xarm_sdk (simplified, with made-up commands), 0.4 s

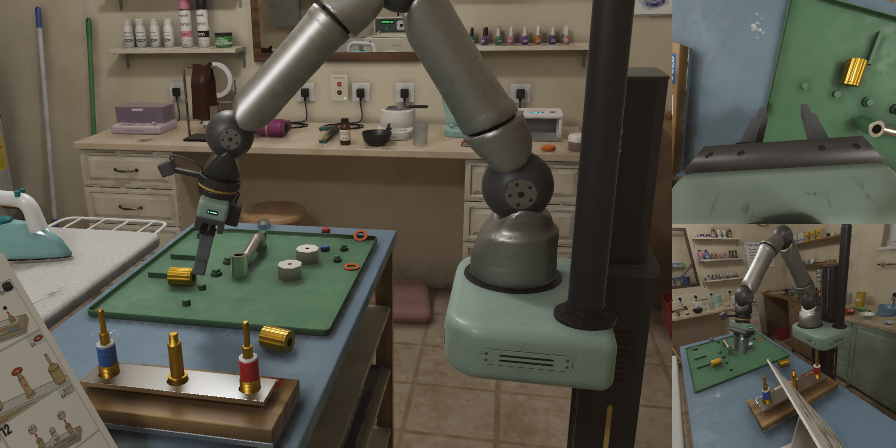R 552 151 104, 27 10 -96, 34 -94 0, 48. Base. Camera 48 1176 538, 24 -92 -32, -97 -24 -3
arm.set_servo_cartesian([551.9, 151.1, 103.9, 180.0, -16.7, 19.7])
arm.set_gripper_position(371)
base.move(0.0, 0.0, 0.0)

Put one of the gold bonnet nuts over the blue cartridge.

arm.set_servo_cartesian([603.0, 75.2, 80.2, 180.0, -21.4, 5.4])
base.move(0.0, 0.1, 0.0)
